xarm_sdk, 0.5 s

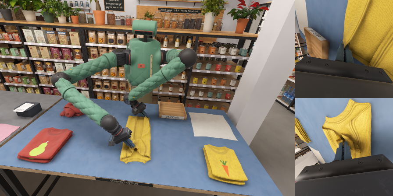R 823 -180 40, 14 60 -79, -17 -77 -61, 3. L 529 -44 29, 15 65 -74, -16 -73 -67, 4. Base. Camera 1421 -214 711, -86 16 -49, 16 99 5
right.set_servo_cartesian([823.1, -179.9, 39.5, -142.1, -0.1, -12.9])
right.set_gripper_position(23)
left.set_servo_cartesian([529.0, -44.5, 29.0, -138.1, 0.0, -12.8])
left.set_gripper_position(29)
base.move(0.0, 0.0, 0.0)

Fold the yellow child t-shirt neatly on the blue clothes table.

right.set_servo_cartesian([823.4, -177.4, 40.9, -142.0, -0.2, -12.9])
right.set_gripper_position(0)
left.set_servo_cartesian([528.9, -43.4, 30.3, -138.0, 0.0, -12.8])
left.set_gripper_position(39)
